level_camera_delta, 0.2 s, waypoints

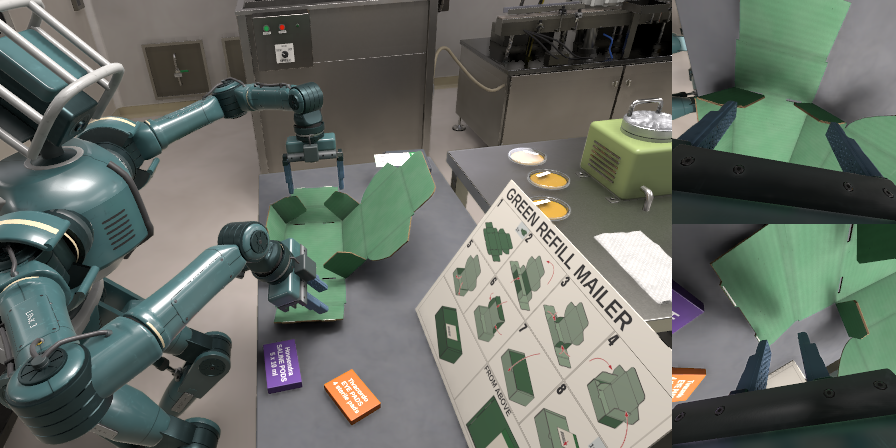R -60 585 651, 49 82 29, -2 -32 95, 34. L -77 548 1003, 3 100 -8, 100 -3 2, 109. Base. Camera 648, -3 55 84, 100 5 0

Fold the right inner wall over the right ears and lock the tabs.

R505511484499501497500 L499512500500500499500 B500500500
